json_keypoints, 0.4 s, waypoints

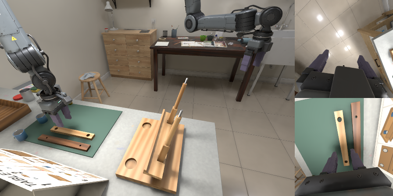R 173 -518 91, -1 0 -100, 74 -68 -1, 42. L 443 336 238, 0 0 -100, 0 -100 0, 94. Base. Camera 776 -413 513, -73 39 -56, 49 87 -4
{"right": {"points": [173.8, -518.0, 210.6, 150.1, -497.0, 90.8, 195.4, -538.8, 90.4]}, "left": {"points": [443.2, 336.4, 358.4, 443.2, 279.2, 238.4, 443.2, 393.2, 238.3]}, "base": [0.0, 0.0, 0.000]}

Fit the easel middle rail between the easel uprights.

{"right": {"points": [166.6, -523.2, 185.1, 144.8, -501.3, 65.1, 188.3, -545.0, 65.0]}, "left": {"points": [443.2, 336.7, 358.5, 443.2, 279.7, 238.5, 443.2, 393.7, 238.5]}, "base": [0.0, 0.2, 0.000]}
